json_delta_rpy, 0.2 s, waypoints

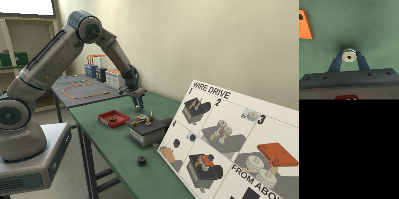R 536 343 881, 24 17 -96, -58 82 0, 39. Camera 419 -656 1256, 17 93 -32, 98 -19 -2

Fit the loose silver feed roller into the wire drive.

{"arm": {"position": {"x": -1.4, "y": -34.0, "z": 33.3}, "rotation": {"roll": -1.7, "pitch": 0.8, "yaw": 5.4}, "grip": 0.27}}
